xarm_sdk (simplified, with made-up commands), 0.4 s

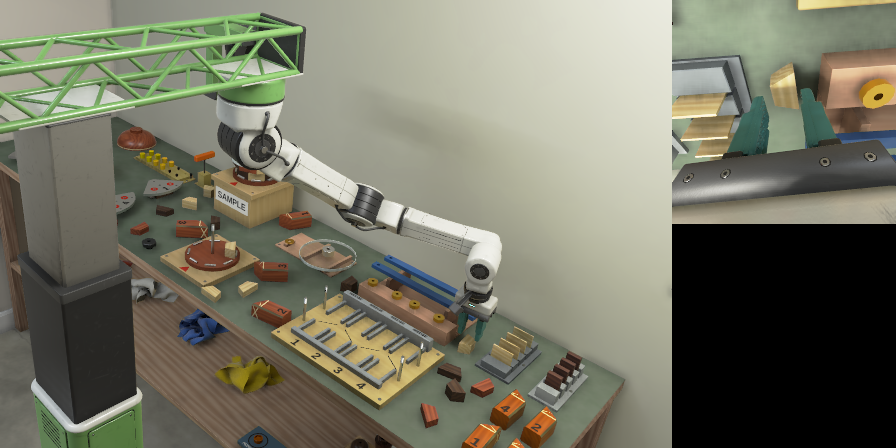R 751 -406 65, 14 3 -99, -16 99 0, 37. Base. Camera -601 -1085 1126, 66 58 -48, 69 -72 10
arm.set_servo_cartesian([751.0, -406.1, 64.8, 179.8, 8.1, -170.6])
arm.set_gripper_position(334)
base.move(0.0, 0.0, 0.0)

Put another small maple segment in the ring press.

arm.set_servo_cartesian([755.7, -404.3, 30.5, 179.8, 8.2, -170.6])
